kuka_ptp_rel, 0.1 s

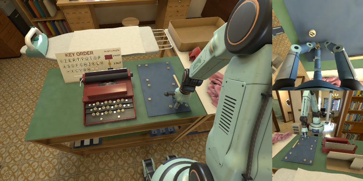R joints 14 27 126 5 19 18, 357 -98 843, 0 0 -100, 80 -60 0, 13, tips 0 -15 146, 13 7 146, -12 7 147. Torso joints 277. Base. Head -8 56. Camera 43 200 1515, 55 -8 -83, -14 -99 0

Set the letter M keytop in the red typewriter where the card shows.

PTP_REL {A1 0.01, A2 -0.55, A3 0.07, A4 -0.12, A5 0.47, A6 -0.13}
GRIP(0.0)
